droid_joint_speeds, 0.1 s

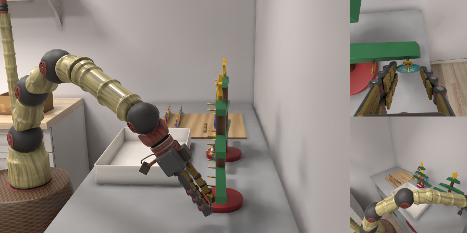R joints 55 28 24 57 28 46 -52, 588 -637 916, 53 -17 -83, -31 -95 0, 47. Torso joints 17. Base. Camera 351 -1554 1410, 17 95 -26, 98 -18 -3

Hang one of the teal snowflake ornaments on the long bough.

[0.00, 0.00, 0.00, 0.00, 0.00, 0.00, 0.00, 0.53, 0.000, 0.000, 0.000, 0.00]
